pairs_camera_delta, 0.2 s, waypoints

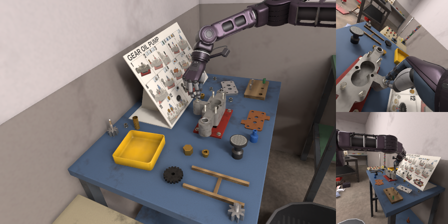R 105 -61 796, 12 83 54, -59 50 -64, 1, tips 13 31 104, 20 43 106, 6 47 105, -8 35 51, -18 34 45. Base. Camera 518, -10 -82 -57

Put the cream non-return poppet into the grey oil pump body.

position x=+1 y=+6 z=+4 grip=-1 thumb thumb_x=+1 thumb_y=+5 thumb_z=-1 index index_x=+0 index_y=+0 index_z=-1 middle middle_x=+0 middle_y=-2 middle_z=-1 ring ring_x=+0 ring_y=+0 ring_z=+0 little little_x=+0 little_y=+0 little_z=+0
